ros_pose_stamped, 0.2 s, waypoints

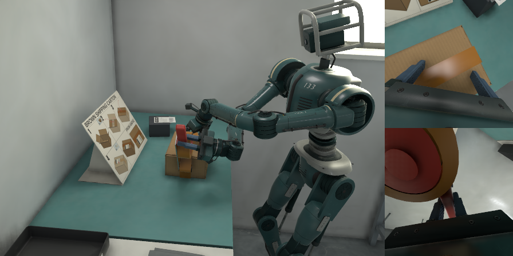R 626 54 236, 95 -23 21, 31 75 -59, 22. L 516 -189 120, 24 -42 -88, -87 -49 0, 110. Base. Camera 910 1195 816, -25 -88 -41, -97 26 3
right_pose: {position: {x: 0.6261, y: 0.0538, z: 0.2360}, orientation: {x: -0.129, y: 0.615, z: -0.331, w: 0.704}}
right_gripper: {position: 0.0218}
left_pose: {position: {x: 0.5163, y: -0.1890, z: 0.1198}, orientation: {x: 0.836, y: -0.489, z: 0.215, w: 0.126}}
left_gripper: {position: 0.1100}
base: {forward: 0.0000, left: 0.0000, turn_left: 0.000}

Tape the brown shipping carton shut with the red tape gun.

right_pose: {position: {x: 0.6324, y: 0.0681, z: 0.2380}, orientation: {x: -0.135, y: 0.614, z: -0.334, w: 0.703}}
right_gripper: {position: 0.0003}
left_pose: {position: {x: 0.5165, y: -0.1883, z: 0.1147}, orientation: {x: 0.837, y: -0.489, z: 0.212, w: 0.125}}
base: {forward: 0.0001, left: 0.0000, turn_left: 0.000}
